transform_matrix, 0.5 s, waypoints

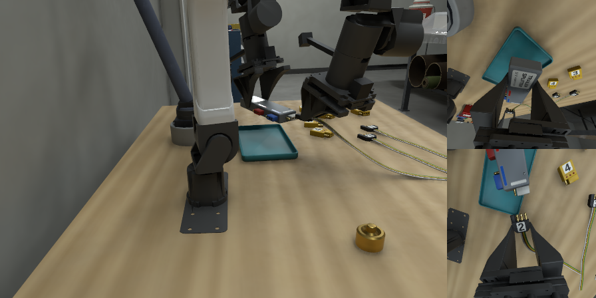R 262 -159 102, -16 29 -94, 87 50 1, 31. L 167 12 89, 16 -25 -95, 86 51 1, 48. Camera 109 -790 282, -3 93 -37, 100 2 -5
right matrix: -0.472 0.866 -0.163 0.262 0.815 0.499 0.294 -0.159 0.336 0.006 -0.942 0.102; gripper: 0.031
left matrix: -0.484 0.861 0.156 0.167 0.823 0.508 -0.253 0.012 -0.297 0.006 -0.955 0.089; gripper: 0.048

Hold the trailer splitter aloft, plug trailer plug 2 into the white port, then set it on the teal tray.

right matrix: -0.471 0.868 -0.158 0.263 0.817 0.497 0.294 -0.156 0.333 0.009 -0.943 0.102; gripper: 0.026
left matrix: -0.469 0.868 0.164 0.170 0.820 0.497 -0.285 0.002 -0.329 0.001 -0.944 0.090; gripper: 0.037
